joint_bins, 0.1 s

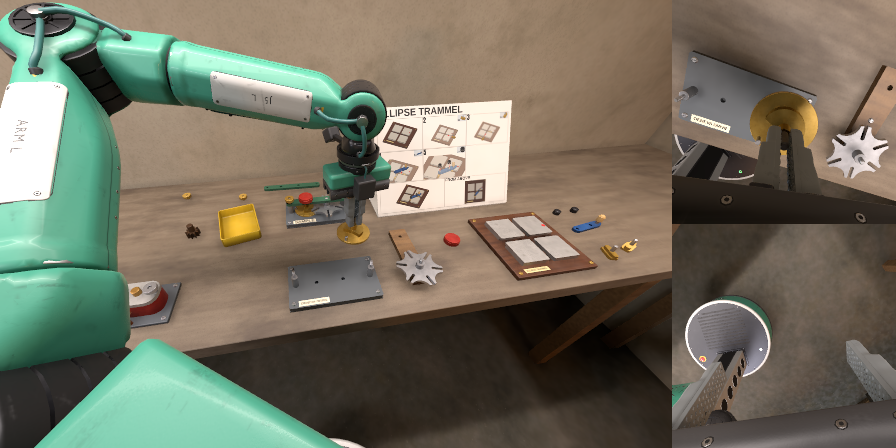R joints 19 129 13 105 -43 108 -159, 340 -449 1261, 0 0 -100, 0 -100 0, 110. L joints 126 39 -115 114 -65 79 -70, 500 160 1004, 0 0 -100, 69 -72 0, 7. Torso joints 535. Base. Head 24 41. Camera 130 34 1334, 68 31 -66, 41 -91 0

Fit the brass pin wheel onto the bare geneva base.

128 128 128 128 128 128 128 255 128 135 132 138 126 132 99 0 129 128 128 128 128 128
